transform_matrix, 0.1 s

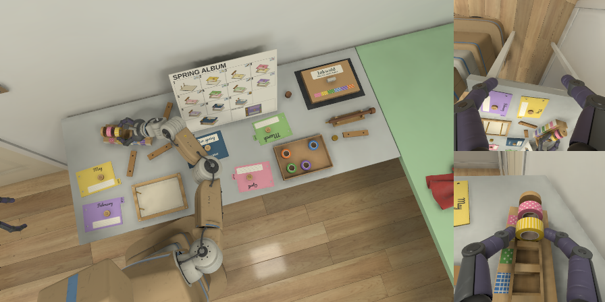R 637 -155 55, 47 72 -51, 86 -49 10, 36, tips 0 -26 146, 0 27 146. L 485 294 127, 3 -23 -97, 100 10 1, 94, tips 0 56 146, 0 -55 147. Base. Camera 95 -374 1264, 21 -12 -97, -46 -89 1
right matrix: 0.179 0.863 0.473 0.637 0.491 -0.495 0.717 -0.155 0.852 0.104 -0.513 0.055; gripper: 0.036; thumb: 0.000 -0.026 0.146; index: 0.000 0.027 0.146
left matrix: -0.094 0.995 0.028 0.485 0.969 0.098 -0.227 0.294 -0.228 0.006 -0.974 0.127; gripper: 0.094; thumb: 0.000 0.056 0.146; index: 0.000 -0.055 0.147
base: 0.000 0.000 0.000

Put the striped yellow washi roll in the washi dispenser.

right matrix: 0.179 0.863 0.473 0.637 0.492 -0.495 0.717 -0.155 0.852 0.104 -0.513 0.056; gripper: 0.038; thumb: 0.000 -0.028 0.146; index: 0.000 0.029 0.146
left matrix: -0.094 0.995 0.028 0.485 0.969 0.098 -0.228 0.294 -0.229 0.006 -0.973 0.127; index: 0.000 -0.056 0.146
